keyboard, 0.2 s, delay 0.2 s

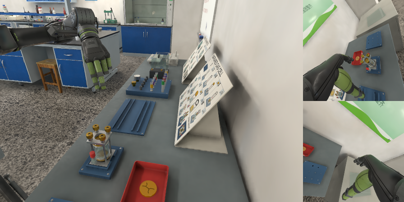R -297 44 42, 0 100 0, 90 0 -44, 96, tips 15 -12 123, 21 106 124, 4 106 125, -13 107 122, -28 104 102. L -177 225 543, 14 99 -4, -39 9 92, 96, tips 15 12 123, 24 -106 124, 6 -106 126, -10 -40 66, -21 -39 59. Base. Camera 467, 1 48 88, 100 -1 0

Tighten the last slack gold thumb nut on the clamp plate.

esc
